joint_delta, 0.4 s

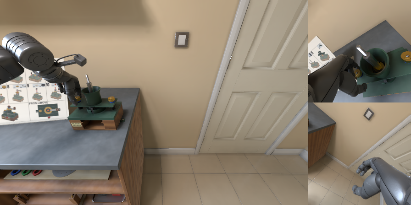R joints 160 62 -85 99 -77 110 -140, 404 -320 304, 0 0 -100, 100 1 0, 36, tips 15 21 124, 23 72 125, 6 72 126, -10 40 66, -21 39 60. L joints 132 51 -97 86 79 -82 49, 629 323 129, 0 0 -100, -97 -25 0, 27, tips 15 -20 124, 14 -82 126, 6 -44 74, -10 -40 66, -21 -39 60. Torso joints 132. Base. Head 0 17. Camera 218 1 365, 85 0 -52, 0 -100 0

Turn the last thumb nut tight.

R499500500500500499501499t500500500r500500499l501500500 L519537487542507497501495t500500500i502509500m500500500r500500500l500500500 B500500499 E500501
